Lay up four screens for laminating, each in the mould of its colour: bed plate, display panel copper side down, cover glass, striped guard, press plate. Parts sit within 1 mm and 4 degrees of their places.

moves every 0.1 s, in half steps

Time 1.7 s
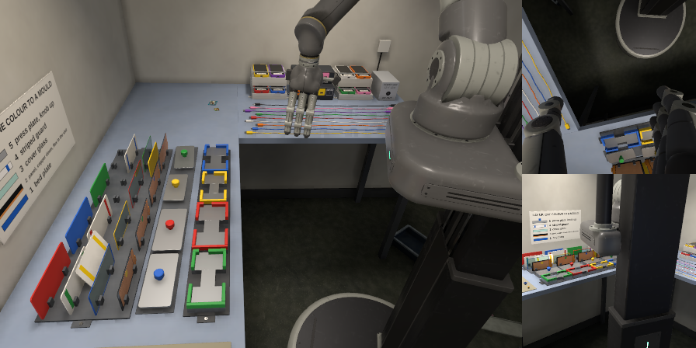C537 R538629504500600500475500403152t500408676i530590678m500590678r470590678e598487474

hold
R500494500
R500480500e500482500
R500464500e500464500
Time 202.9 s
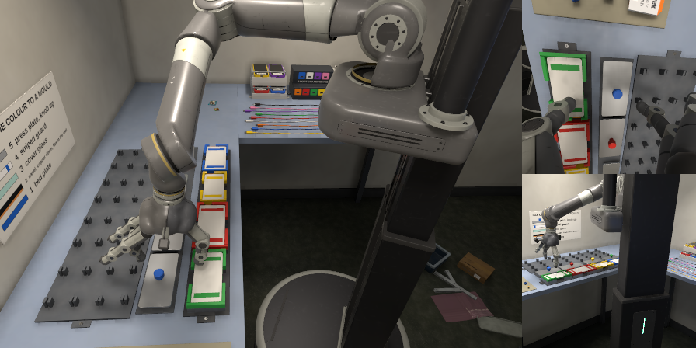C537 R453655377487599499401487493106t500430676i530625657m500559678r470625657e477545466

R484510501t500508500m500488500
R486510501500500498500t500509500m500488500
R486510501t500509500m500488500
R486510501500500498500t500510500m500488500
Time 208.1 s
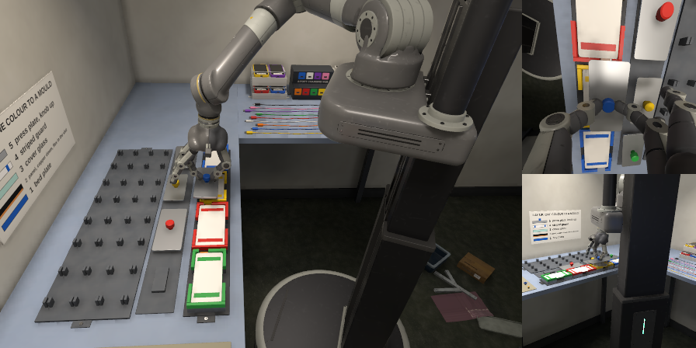C537 R464659463491600499401491493018t500477675i530595677m500519678r470595677e529538521

R505498603502502500500e564492525
R505500603e561494520
R505500603e559492518
R507500603e553496514
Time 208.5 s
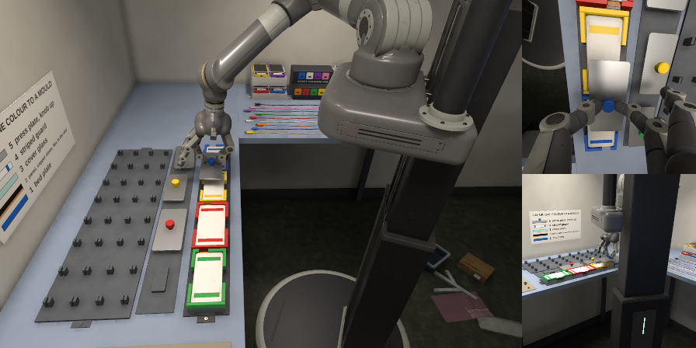C537 R465659486491600500401491493018t500477675i530595677m500519678r470595677e543537526

R505498599e549498512
R503500592
R503506572
R503516540
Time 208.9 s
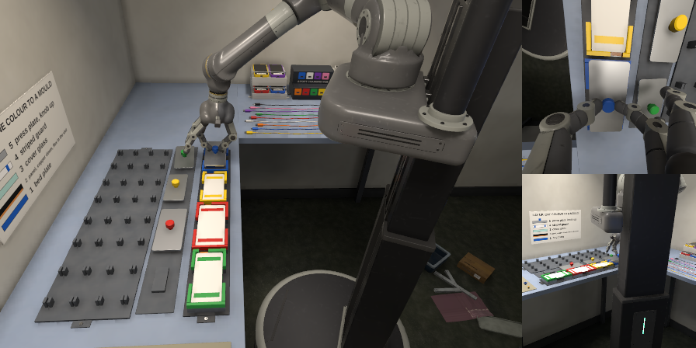C537 R466660504491600500401491493018t500477675i530595677m500519678r470595677e551537528

R501516516
R500508504
hold
hold
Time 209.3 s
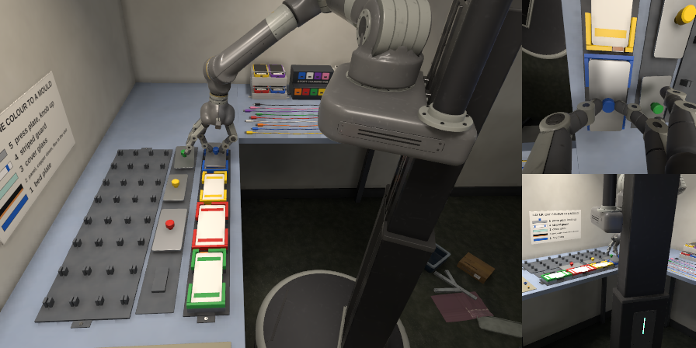C537 R466662505491600500401491493018t500477675i530595677m500519678r470595677e551539528

R500498500
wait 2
R500502498498498498500
R498508498498498496500
R498510498
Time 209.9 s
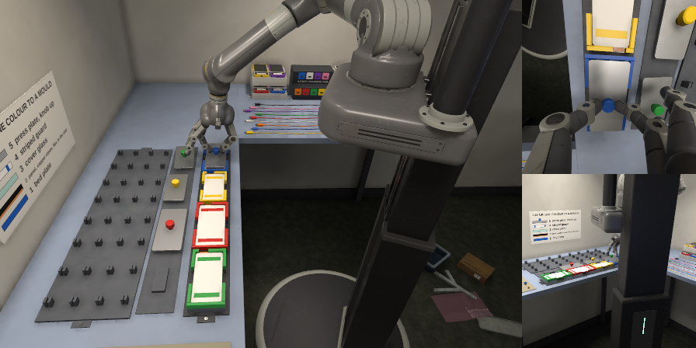C537 R466663505493600499401493493018t500477675i530595677m500519678r470595677e550539528

R498508500
R500506500
R500504500
hold
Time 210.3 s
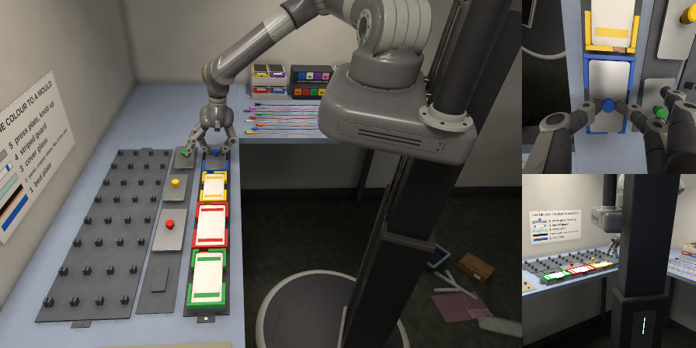C537 R466664505493600499401493493018t500477675i530595677m500519678r470595677e549540528

R500500500
hold
hold
R500502500t500506498m500491497
Rt500501500m500499500
